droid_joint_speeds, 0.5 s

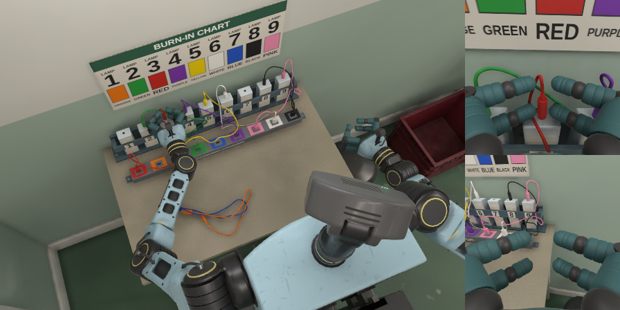R joints -55 37 18 129 56 3 73, 412 -331 977, 97 17 -19, 17 -98 -2, 21, tips 19 -19 109, 19 19 109, -19 19 109, -19 -19 109. L joints 31 28 -54 76 120 37 18, 685 189 960, 100 0 -4, 0 -100 1, 14, tips 19 16 109, 19 -14 108, -19 -15 109, -19 16 108. Torso joints 772. Base. Camera -37 220 2125, 39 -14 -91, -37 -93 -1

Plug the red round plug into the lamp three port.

[0.29, 0.13, -0.43, 0.23, -0.18, -0.67, 0.00, 0.81, 0.000, 0.000, 0.000, 0.000, 0.000, 0.000, 0.000, 0.000, 0.000, 0.000, 0.000, 0.000, 0.06, 0.66, -0.16, 0.51, 0.48, -0.65, -0.23, 0.80, 0.000, 0.000, 0.000, 0.000, 0.000, 0.000, 0.000, -0.002, 0.000, 0.000, -0.003, 0.000, 0.000, 0.000, 0.000, 0.000]
